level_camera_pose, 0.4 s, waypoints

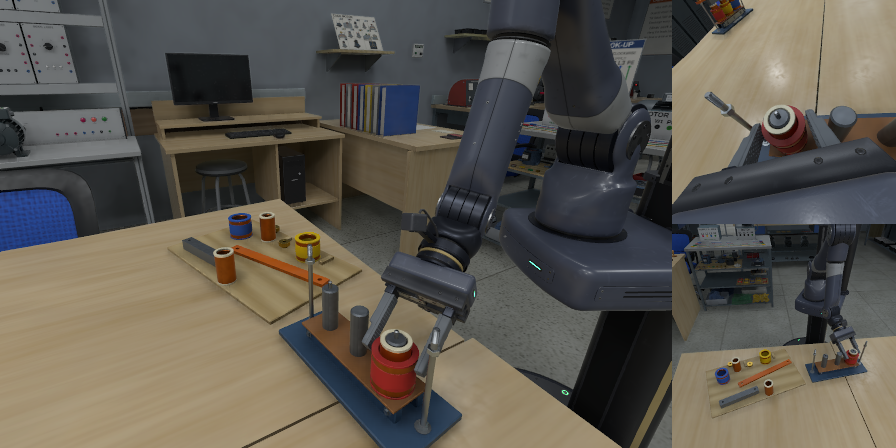R 75 314 344, -51 57 -65, -79 0 62, 62. Base. Camera 1160, 0 39 92, 100 -1 0
R519579336449557435421500562062 B500500500

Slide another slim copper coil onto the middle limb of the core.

R520575336449557435421500562062
